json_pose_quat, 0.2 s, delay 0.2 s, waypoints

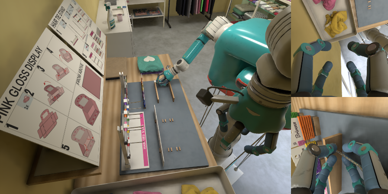R 163 -540 43, 65 -37 -66, -5 85 -53, 17, tips 0 -15 123, 16 0 123, 0 15 123, -16 0 123. L 502 141 552, 0 0 -100, 0 -100 0, 42, tips 0 28 123, 28 0 123, 0 -28 123, -28 0 123. Base. Camera 750 185 861, -37 -58 -72, -82 57 -3
{"right": {"position": [0.163, -0.540, 0.043], "rotation": [0.327, -0.120, 0.904, -0.248], "gripper": 0.017, "thumb": [0.000, -0.015, 0.123], "index": [0.016, 0.000, 0.123], "middle": [0.000, 0.015, 0.123], "ring": [-0.016, 0.000, 0.123]}, "left": {"position": [0.502, 0.141, 0.552], "rotation": [0.000, 1.000, 0.000, -0.001], "gripper": 0.042, "thumb": [0.000, 0.028, 0.123], "index": [0.028, 0.000, 0.123], "middle": [0.000, -0.028, 0.123], "ring": [-0.028, 0.000, 0.123]}, "base": [0.000, 0.000, 0.000]}

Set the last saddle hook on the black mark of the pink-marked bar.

{"right": {"position": [0.162, -0.540, 0.043], "rotation": [0.329, -0.120, 0.902, -0.251], "gripper": 0.010, "thumb": [0.000, -0.011, 0.123], "index": [0.012, 0.000, 0.123], "middle": [0.000, 0.011, 0.123], "ring": [-0.013, 0.000, 0.123]}, "left": {"position": [0.502, 0.142, 0.552], "index": [0.029, 0.000, 0.123], "middle": [0.000, -0.029, 0.123], "ring": [-0.029, 0.000, 0.123]}, "base": [-0.001, 0.000, 0.000]}
